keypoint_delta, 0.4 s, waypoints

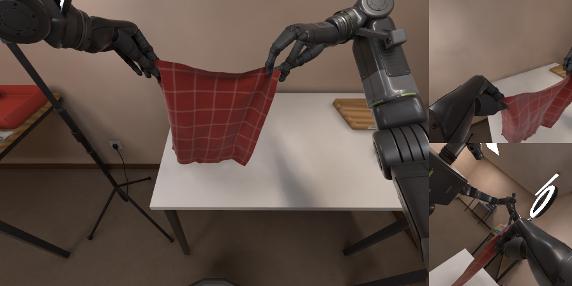R 148 192 399, -56 81 -17, -75 -59 -30, 0, tips 9 59 117, 20 37 120, 4 67 125, -13 52 122, -27 54 109. L -132 178 403, 54 83 11, -6 17 -98, 0, tips 15 -42 126, 21 -52 126, 4 -48 125, -12 -47 122, -27 -49 109. Base. Head 0 42. Camera 1349, 0 72 69, 100 0 0

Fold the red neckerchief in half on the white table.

R500500500t511520486i498490494m500490496l500500500 L500500500t502476491i498515494m500505497r500499500l500500500 B500500500 E499500
